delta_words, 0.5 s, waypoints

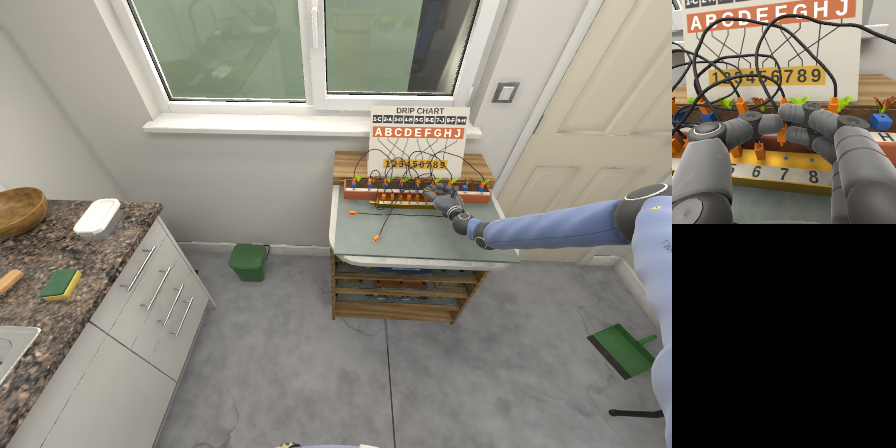R 415 779 937, -9 19 98, 99 13 7, 0, tips 0 -13 158, 15 3 159, -15 12 160. Base. Camera 1712, 0 73 68, 100 0 0

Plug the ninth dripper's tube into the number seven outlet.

R right 2 down 11 near 9 tipaway 2 ccw 3 tipright 4t500516490i500488493m500486492 B500500500
